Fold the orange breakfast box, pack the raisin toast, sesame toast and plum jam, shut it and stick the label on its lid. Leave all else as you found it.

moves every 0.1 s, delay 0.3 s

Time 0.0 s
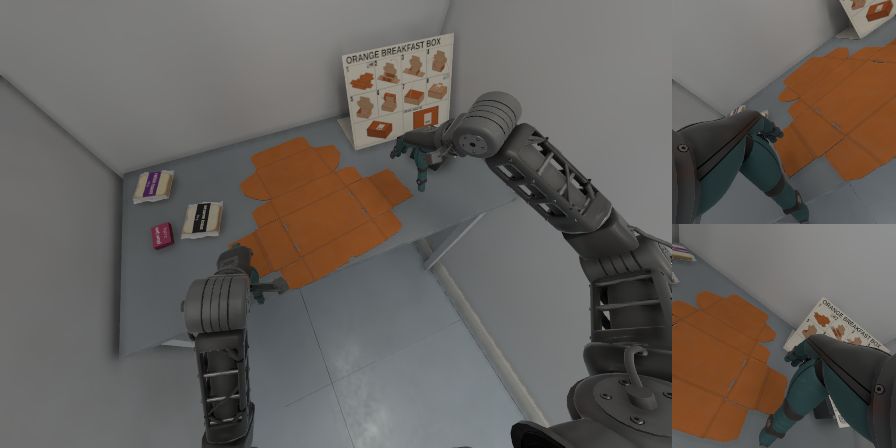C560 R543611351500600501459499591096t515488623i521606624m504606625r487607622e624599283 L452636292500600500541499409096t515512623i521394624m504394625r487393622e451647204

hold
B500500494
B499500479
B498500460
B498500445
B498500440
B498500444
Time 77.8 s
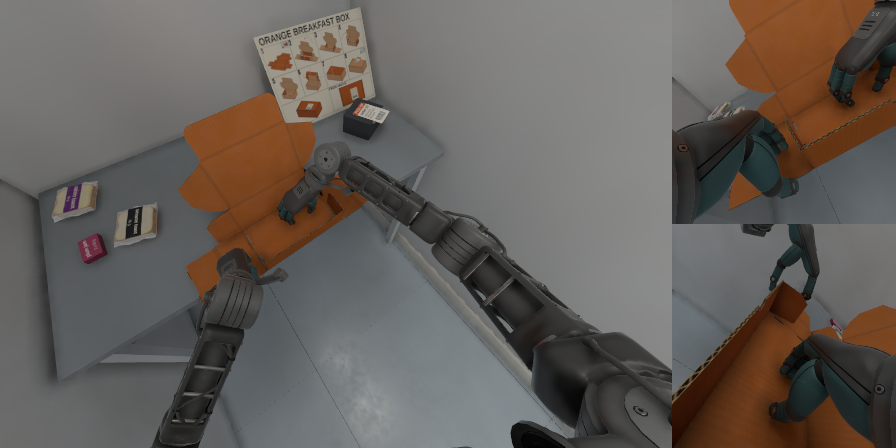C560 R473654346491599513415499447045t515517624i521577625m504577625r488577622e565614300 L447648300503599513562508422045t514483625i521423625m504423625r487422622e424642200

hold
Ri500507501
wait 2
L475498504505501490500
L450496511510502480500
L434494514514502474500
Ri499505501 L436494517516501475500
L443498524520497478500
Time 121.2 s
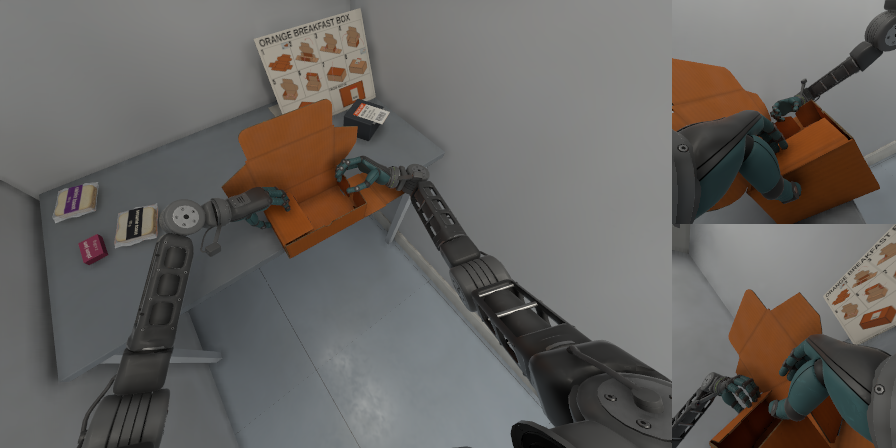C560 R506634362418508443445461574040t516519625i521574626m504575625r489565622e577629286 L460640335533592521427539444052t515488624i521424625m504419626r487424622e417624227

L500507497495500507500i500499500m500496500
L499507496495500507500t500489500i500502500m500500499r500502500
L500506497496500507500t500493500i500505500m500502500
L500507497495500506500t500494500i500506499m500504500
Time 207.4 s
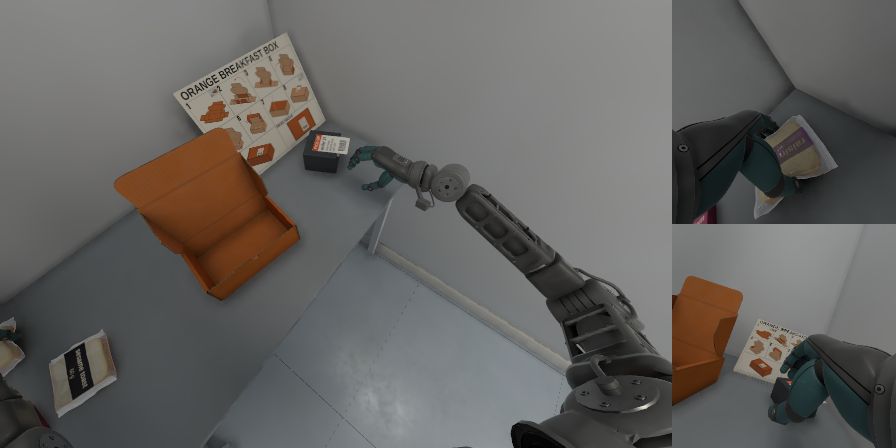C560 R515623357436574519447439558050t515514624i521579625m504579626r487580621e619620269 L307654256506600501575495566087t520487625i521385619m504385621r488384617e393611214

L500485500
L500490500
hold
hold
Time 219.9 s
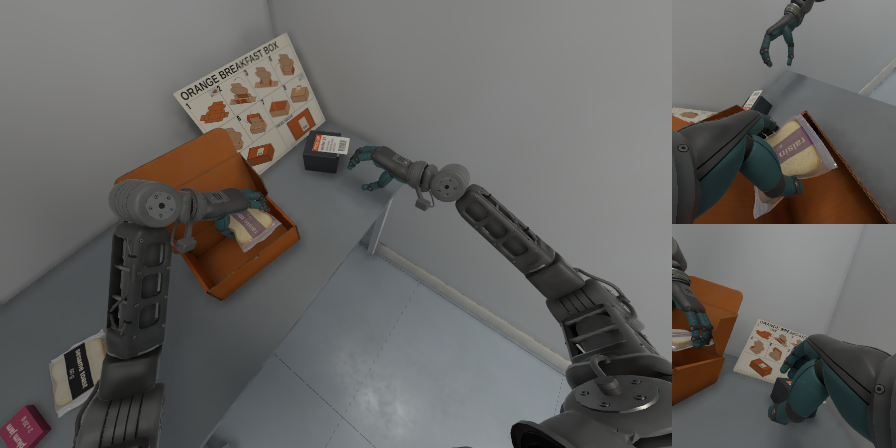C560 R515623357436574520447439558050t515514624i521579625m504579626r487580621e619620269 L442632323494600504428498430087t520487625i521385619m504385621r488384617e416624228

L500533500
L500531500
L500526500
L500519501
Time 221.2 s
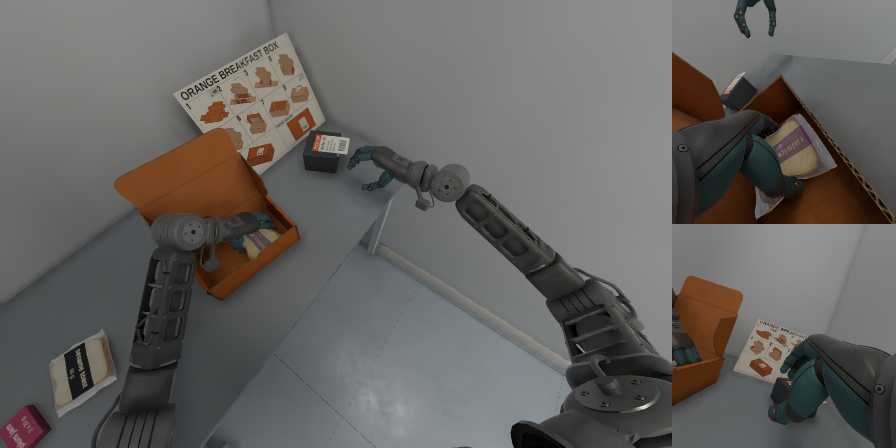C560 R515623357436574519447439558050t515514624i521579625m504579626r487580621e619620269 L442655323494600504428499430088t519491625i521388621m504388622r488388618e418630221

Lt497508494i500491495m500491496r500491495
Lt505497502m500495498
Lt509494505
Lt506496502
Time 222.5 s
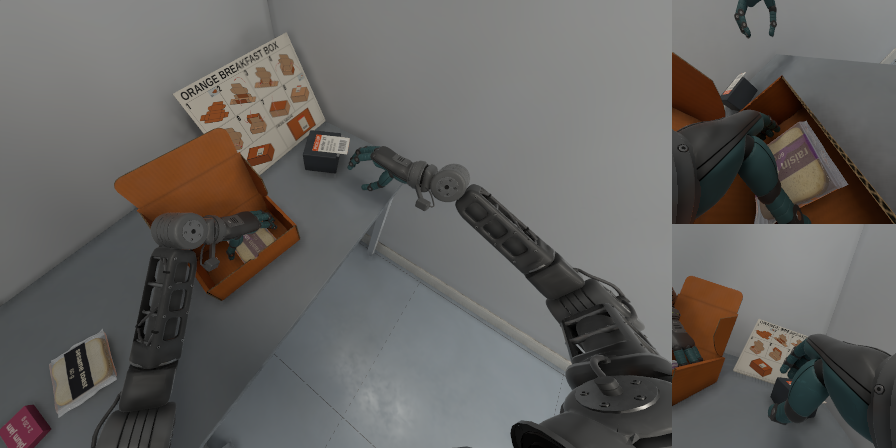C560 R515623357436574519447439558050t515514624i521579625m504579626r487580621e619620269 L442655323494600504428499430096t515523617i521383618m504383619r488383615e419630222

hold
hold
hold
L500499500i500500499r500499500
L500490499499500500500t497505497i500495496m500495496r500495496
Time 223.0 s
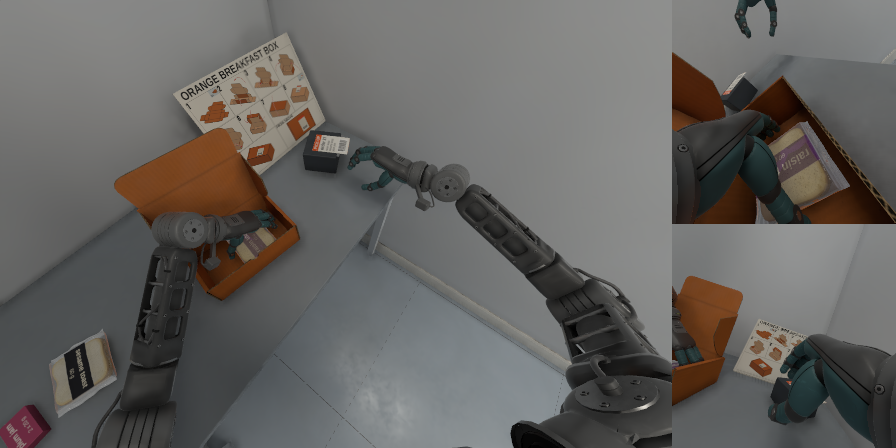C560 R515623357436574520447439558050t515514624i521579625m504579626r487580621e619620269 L442655324494600504428499430096t515523617i521383618m504383619r488383615e419630222

L501478497i500495496
L502464495t498504497r500496497e498494507
L504454491t502502498
L508450484
L509453475
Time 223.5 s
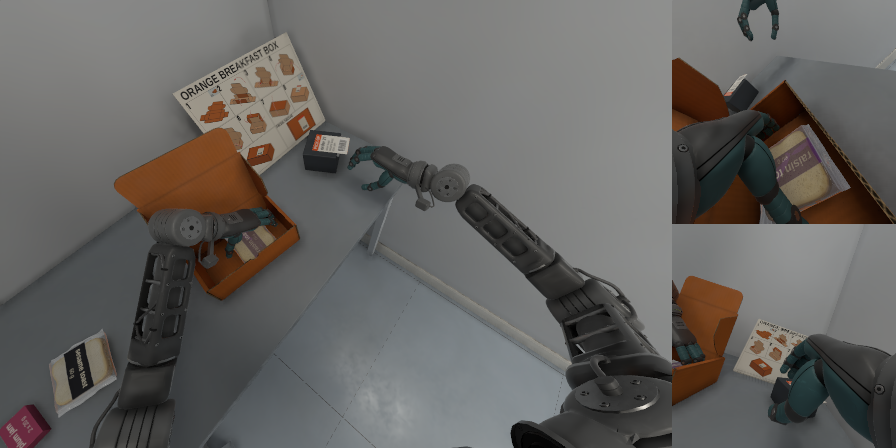C560 R515623357436574520447439558050t515514624i521579625m504579626r487580621e619620269 L443649323494600503428498430096t513527615i521379614m504378615r488378612e418628223

L506465463499499499500
L499478453498498497500
L485492449496496495500
L471499451495495494500
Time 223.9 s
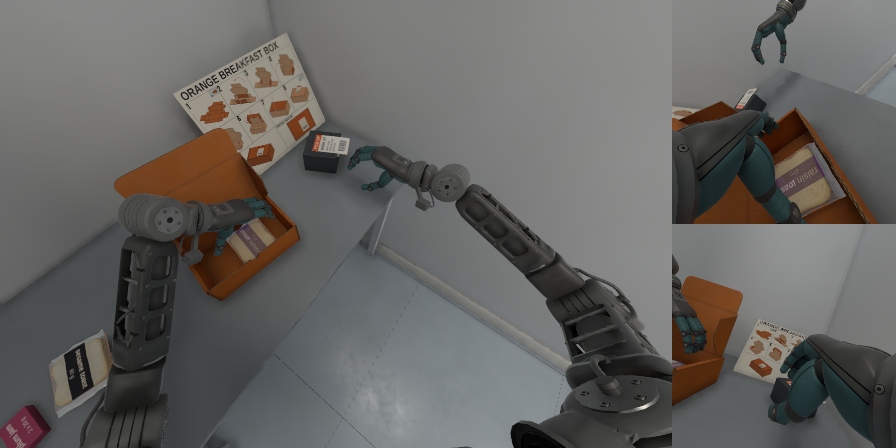C560 R515623357436574519447439558050t515514624i521579625m504579626r487580621e619620269 L445630315494600504428498430096t515529613i521378614m504378615r487377611e415627223

L463503454494494494500
L461504455494494493500e477502454
L461505456495495494500e477498452
L459506457496496495500e482498453
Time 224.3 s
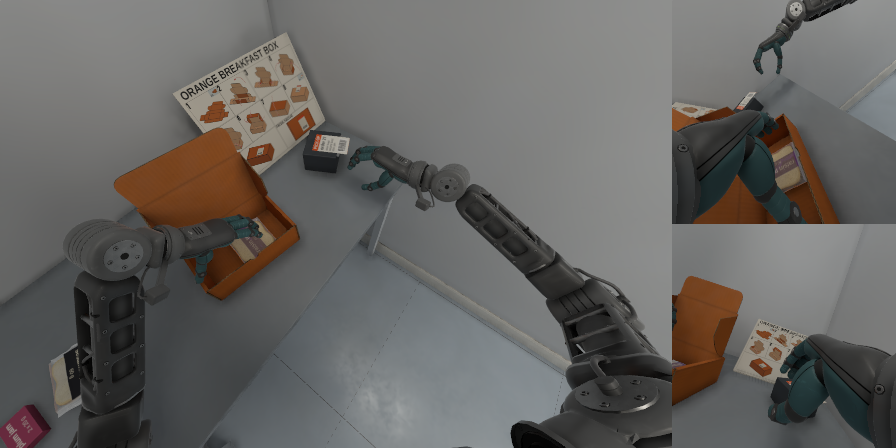C560 R515623357436574519446439558050t515514624i521579625m504579626r487580621e619620269 L438626296500600499433500426096t515529613i521378614m504378615r487377611e409631208

L457509460497498497500e482492453
L455512464498501499500e479486454
L452514469499504502500e482485459
L451516472500506503500e490489467
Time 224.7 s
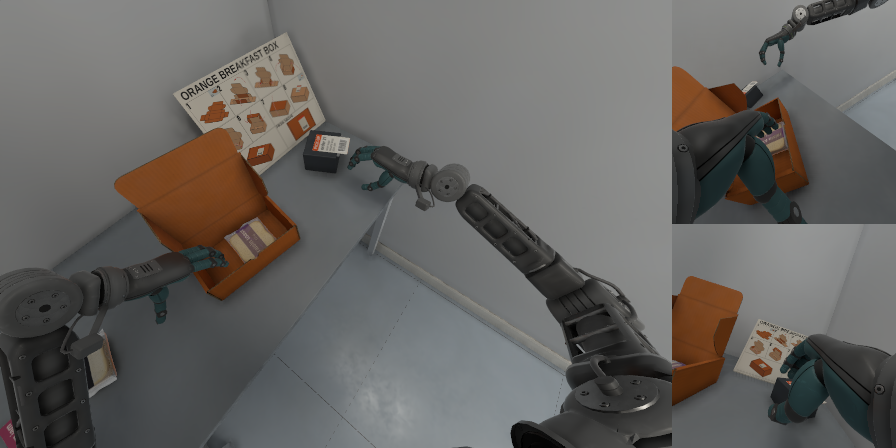C560 R515623357436574519447439558050t515514624i521579625m504579626r487580621e619620269 L422628278508599494438500422096t515529613i521378614m504378615r487377611e401630189

L451516474501506504500e494491472
L451517474502507505500e495492475
L451517474502507505500e496492478
L454516475501506504500
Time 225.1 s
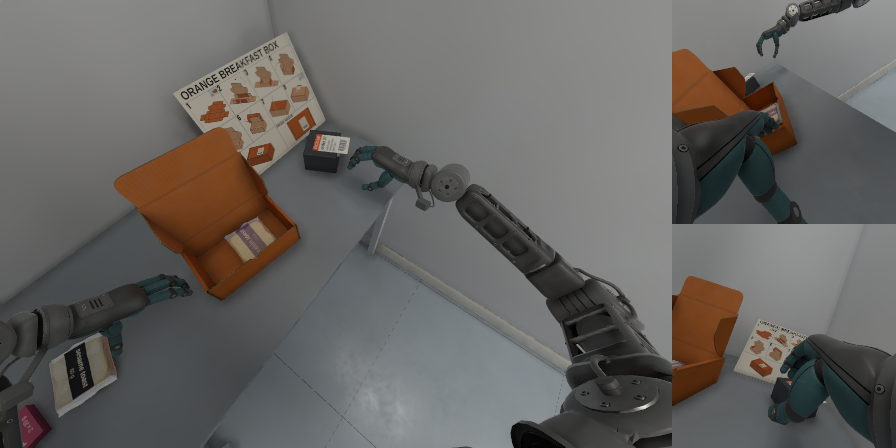C560 R515623357436574519447439558050t515514624i521579625m504579626r487580621e619620269 L403634265506600493433499426096t515529613i521378614m504378615r487377611e396625174

L470510484500504503500
L488505494
hold
hold
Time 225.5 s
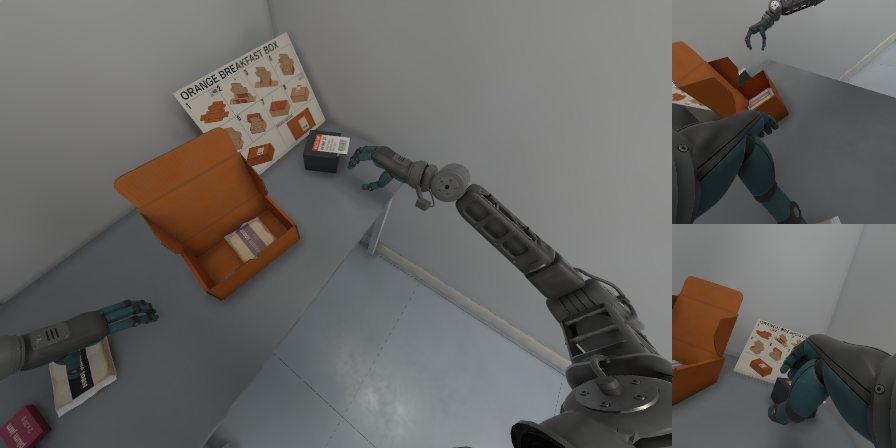C560 R515623357436574519447439558050t515514624i521579625m504579626r487580621e619620270 L384641255500600495427496431096t515529613i521378614m504378615r487377611e394622167

hold
B496498500
B486492500
B471484500
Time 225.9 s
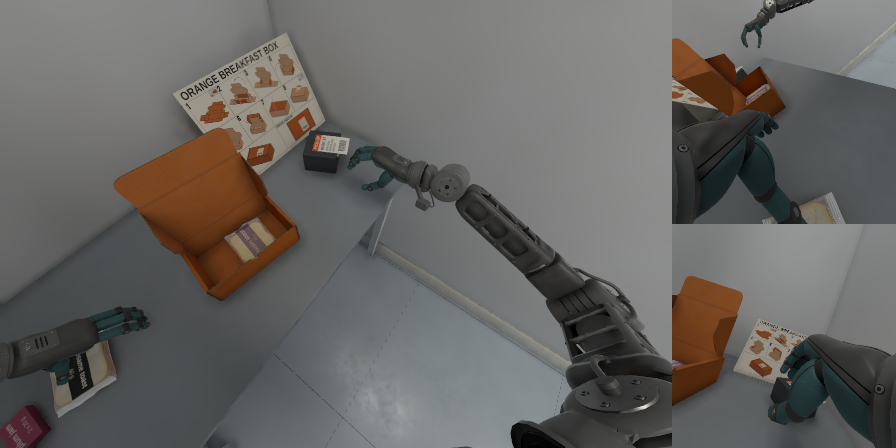C560 R515623357436574519447439558050t515514624i521579625m504579626r487580621e619620269 L383641255499600495427496432096t515529613i521378614m504378615r487377611e394622167

B459477500
B455474500
B459477501
B471484501
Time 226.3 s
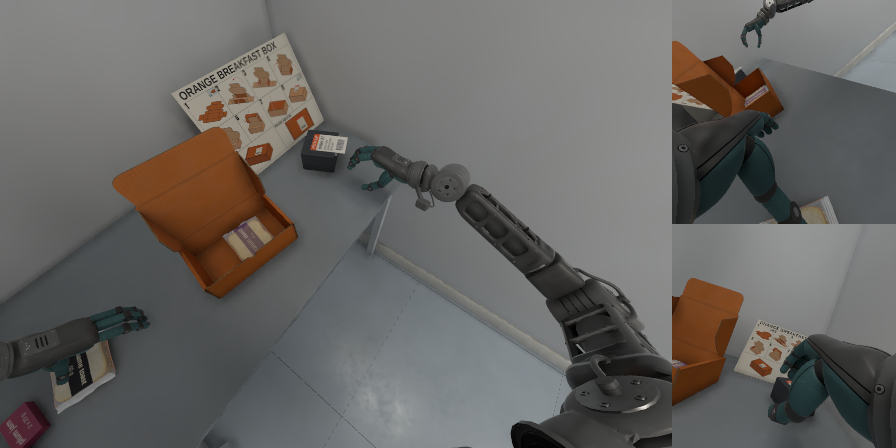C560 R515622357436574520447438558050t515514624i521579625m504579626r487580621e622620267 L382641255499600495427496432096t515529613i521378614m504378615r487377611e397622165

B486492500
hold
L497498503
hold
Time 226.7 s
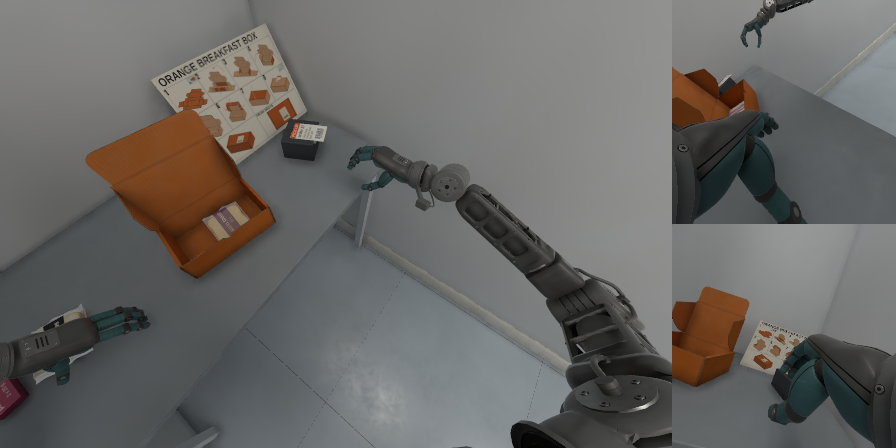C561 R515623356436574519446439558050t515514624i521579625m504579626r487580621e619620270 L383642254499600495427496432096t515529613i521378614m504378615r487377611e394622167

hold
hold
hold
hold
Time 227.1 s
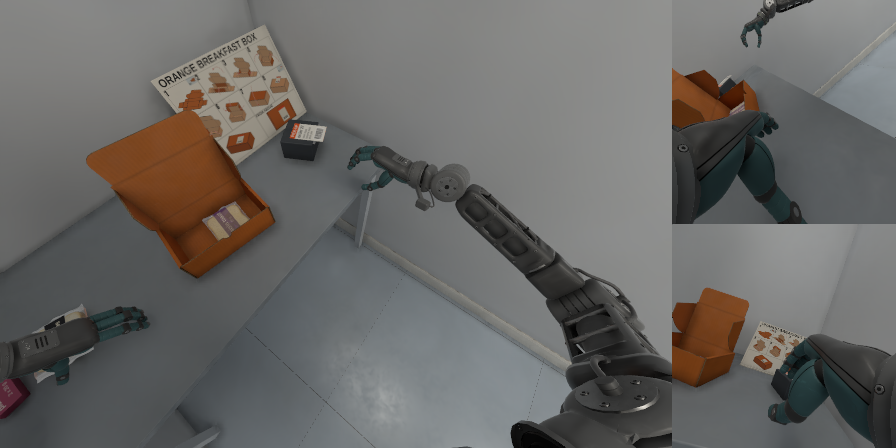C560 R515623357436574520447439558049t515514624i521579625m504579626r487580621e619620269 L383641255499600495427496432096t515529613i521378614m504378615r487377611e394622167

hold
hold
L480504502501501501500
L459507504502503502500
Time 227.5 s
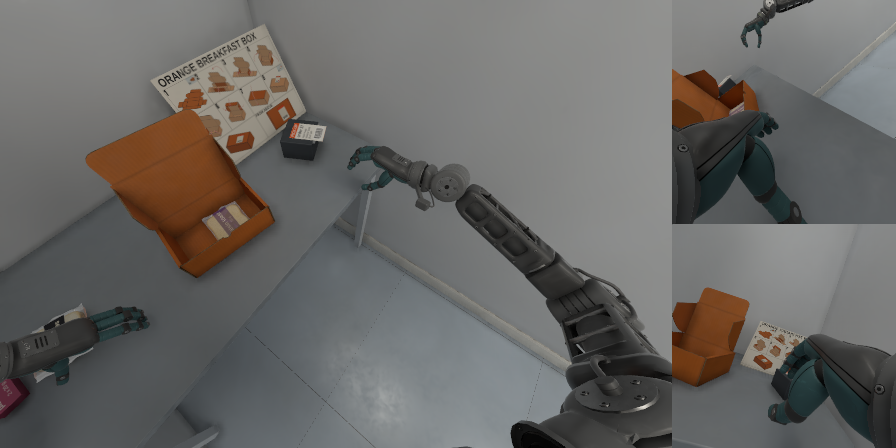C560 R515623357436574520447439558049t515514624i521579625m504579626r487580621e619620269 L383641255499600495427496432096t515529613i521378614m504378615r487377611e394622167

L447509506502503503500
L447509506502503503500
L448510505502503504500
L449510505502504504500
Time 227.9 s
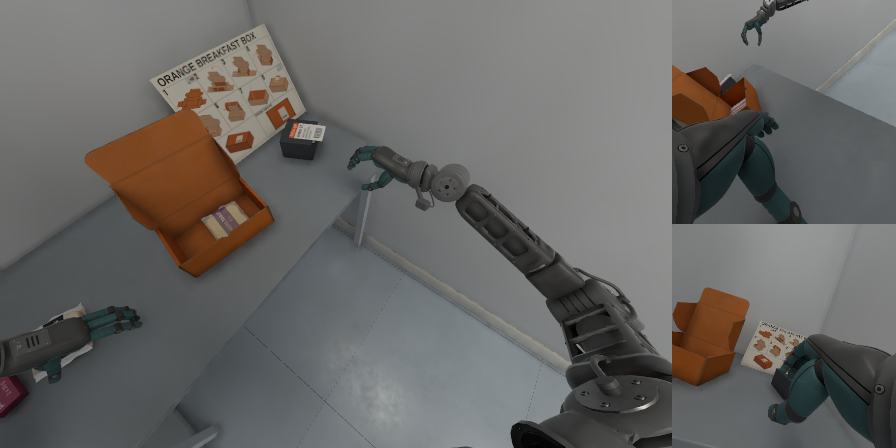C560 R515623357436574520447439558050t515514624i521579625m504579626r487580621e619620269 L373643256497600497425496434096t515529613i521378614m504378615r487377611e391619170

L448510505502504504500
L451509505502503503500
L468506503
hold
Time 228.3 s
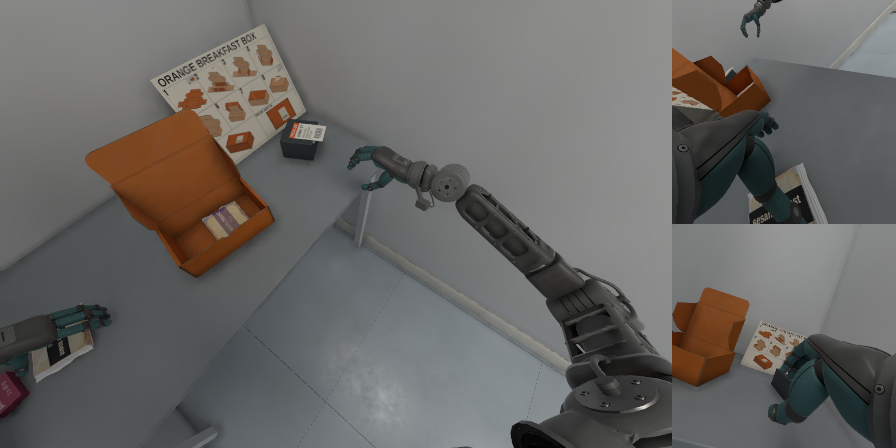C560 R515623357436574520447439558049t515514624i521579625m504579626r487580621e619620269 L352647258493600499422494438096t515529613i521378614m504378615r487377611e386613180

L500501500500500501500
hold
hold
hold
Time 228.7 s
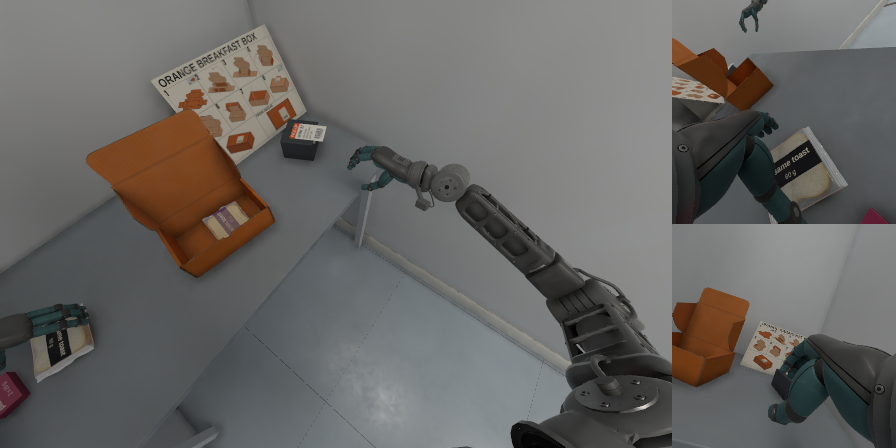C560 R515623357436574520447439558049t515514624i521579625m504579626r487580621e619620269 L341649259491600501421494439096t515529613i521378614m504378615r487377611e384610185

L499508500500500499500t500497502i500505504m500505504r500505504
L498515500t500492506
L499517500t500492505i500506504m500505504r500505504
L500513500500500499500t500498502i500505503m500504503r500505503
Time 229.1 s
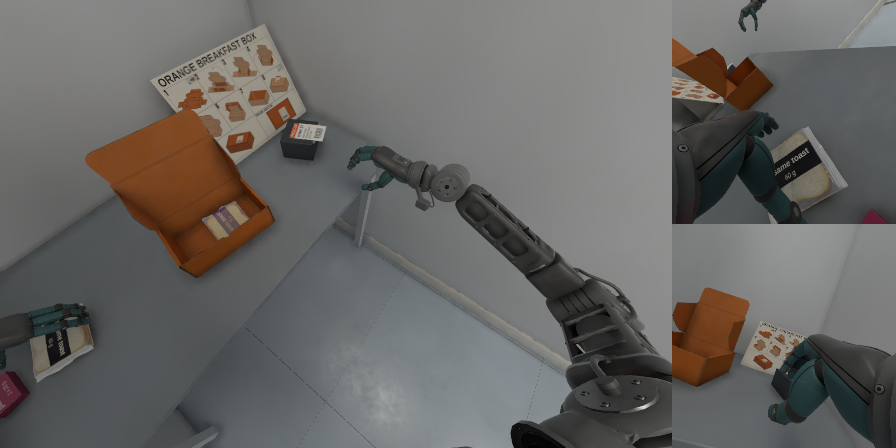C560 R515623357436574520447439558049t515514624i521579625m504579626r487580621e619620269 L341649260491600501421493439096t515529613i521378614m504378615r487377611e385610185

L500510500t500501499m500503502
L499506500t500501499r500502501
L500503500t500498500
L500502500t500496501i500503501m500502500
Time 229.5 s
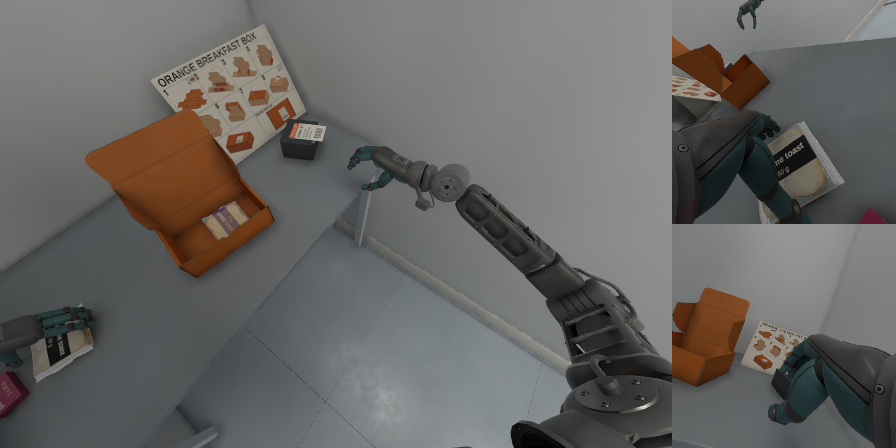C560 R515623357436574520447439558049t515514624i521579625m504579626r487580621e619620269 L341656259493600501421495439096t515522618i521385619m504384620r488384616e385612186

Lt500501500i501500500m500501500
Lt500499501i500501501
Lt500494503i500503502m500502501
Lt500499500i500499499m500499500
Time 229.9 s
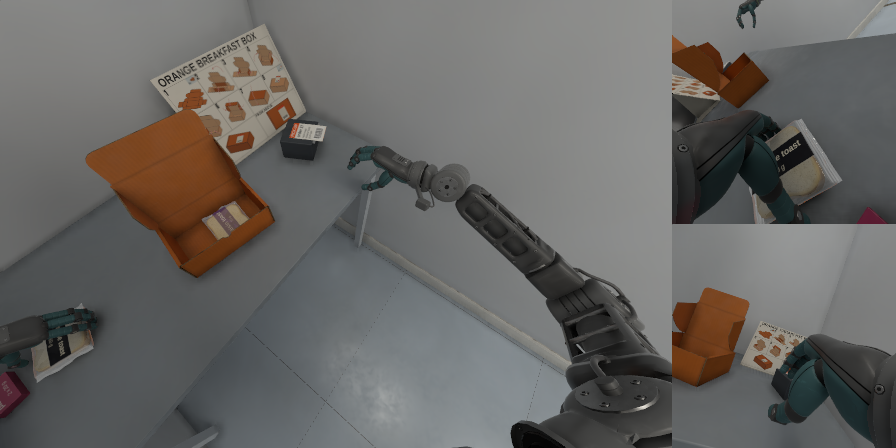C560 R515623357436574519447439558049t515514624i521579625m504579626r487580621e619620269 L340657259493600501421495439096t515520618i521388620m504386621r488385617e385612186

Li500498499
Lt500501501
Lt501489506
Lt502487505
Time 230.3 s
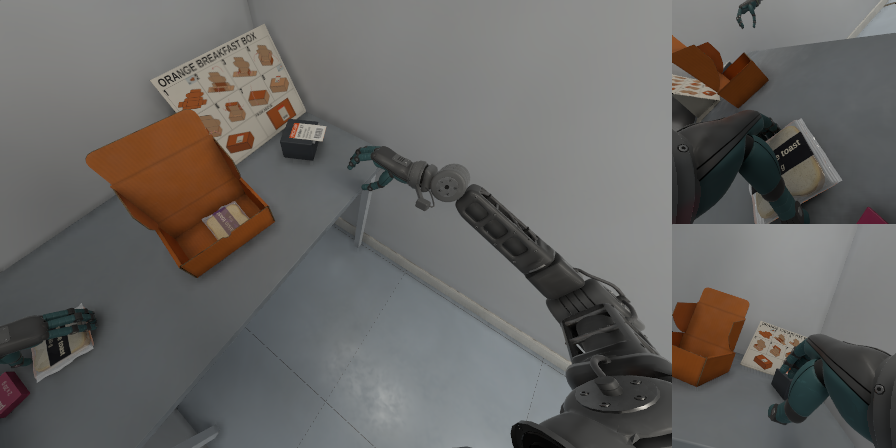C560 R515623357436574519447439558049t515514624i521579625m504579626r487580621e619620269 L340657259493600501421495439096t515519619i521387620m504386621r488385617e385612186

Lt503477505
Lt503479502
hold
hold
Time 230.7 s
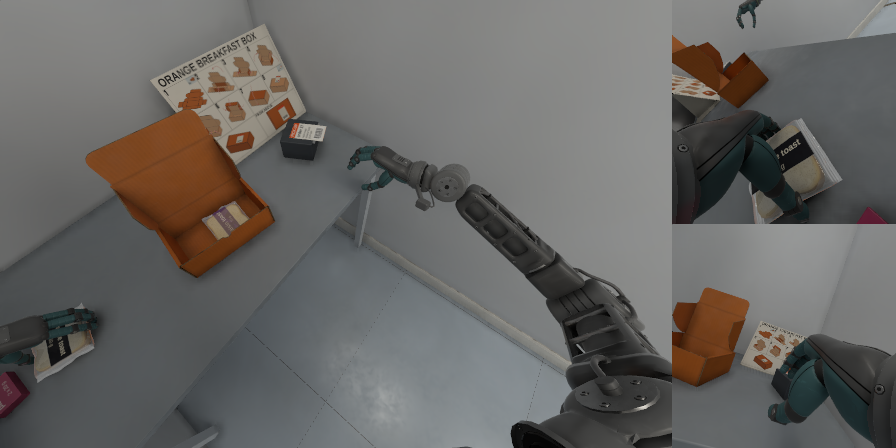C560 R515623357436574519447439558049t515514624i521579625m504579626r487580621e619620269 L340657259493600501421495439096t517506624i521386620m504386621r488385617e385612186

Lt501494500
Lt501493500
Lt501491500
Lt501491499
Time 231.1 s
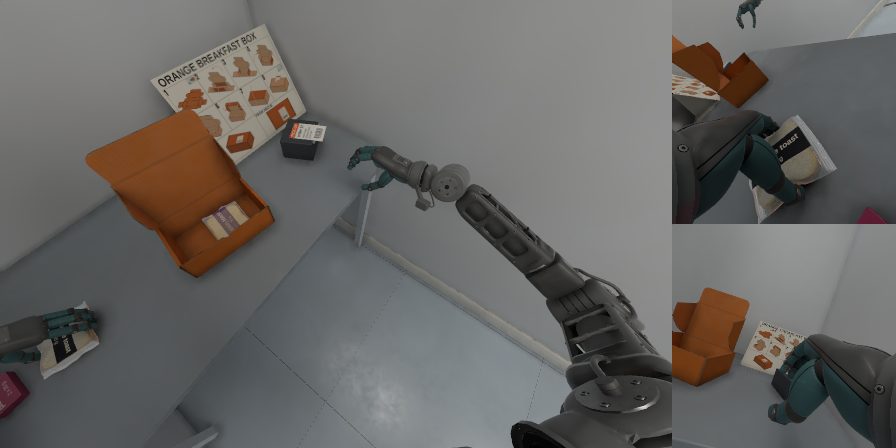C560 R515623357436574519447439558049t515514624i521579625m504579626r487580621e619620269 L340657259493600501421495439092t519493625i521385619m504385621r488385617e385612186

hold
hold
Lt500495500
hold
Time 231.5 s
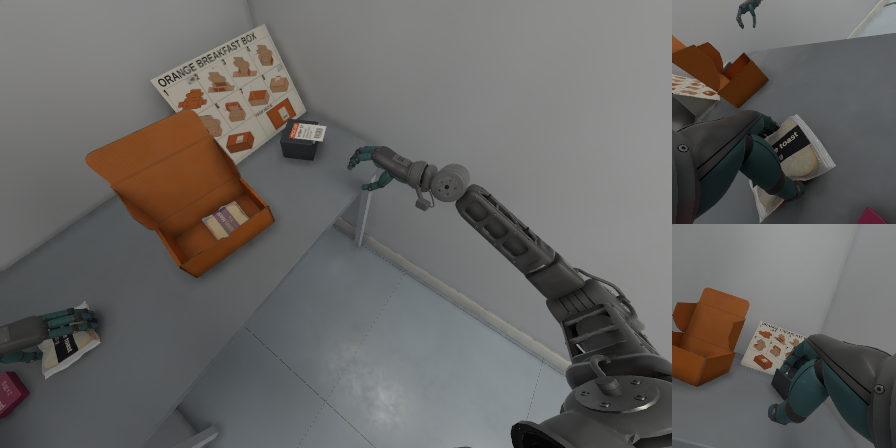C560 R515623357436574519447439558049t515514624i521579625m504579626r487580621e619620269 L340657259493600501421495439087t520487625i521384619m504385620r488385617e385612186

hold
L500497500
L500493500
L501489501
L504487502
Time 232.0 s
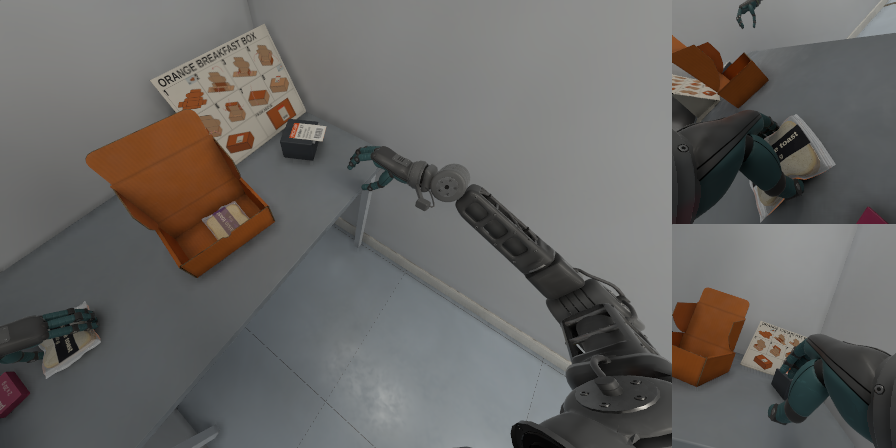C560 R515623357436574519447439558049t515514624i521579625m504579626r487580621e619620269 L340657259493600501421495439087t520486625i521384619m504385620r488385617e385612186

L509484504
L514482505
L522480509
L529480512501498500500
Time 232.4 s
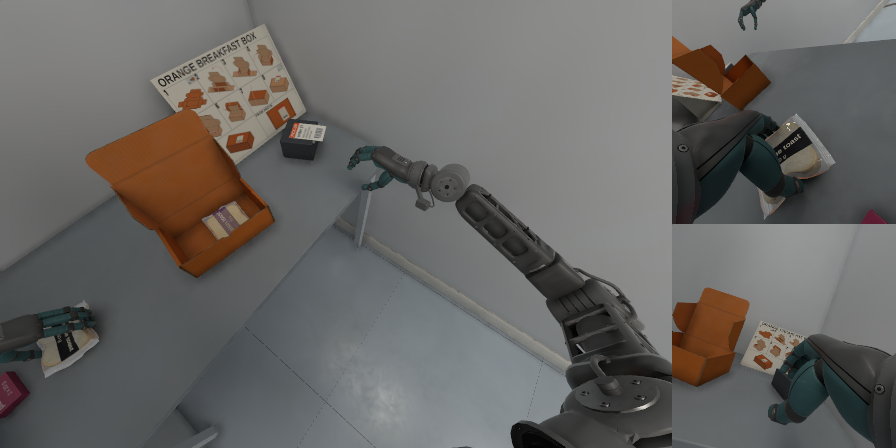C560 R515623357436574519447439558049t515514624i521579625m504579626r487580621e619620269 L341653260492600501421495439086t520486625i521384619m504385620r488385617e385611185

L536479515501497499500
L539480515501496499500
L540480516501496499500
L541480516502496499500
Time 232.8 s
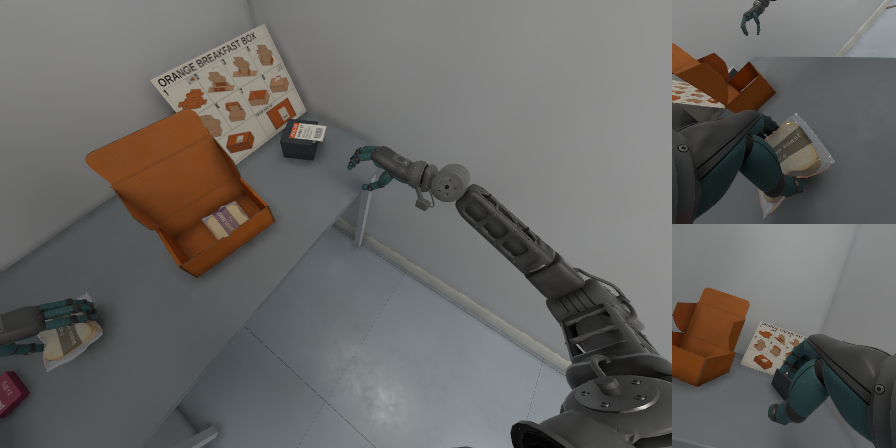C560 R515623357436574519447439558049t515514624i521579625m504579626r487580621e619620269 L351645264492600502422495438086t520486625i521384619m504385620r488385617e386613183

L541480517502497499500
L541481517501497499500
L541483519501497499500
L541485520
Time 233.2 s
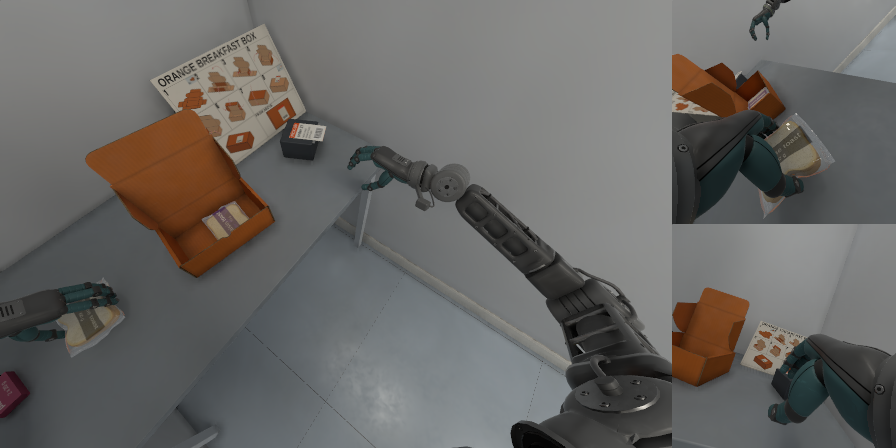C560 R515623357436574519446439558049t515514624i521579625m504579626r487580621e619620269 L367636270493600503425496434086t520486625i521384619m504385620r488385617e389617182

L541488522
L541491524500499499500
L541493525
L541494525e510507525
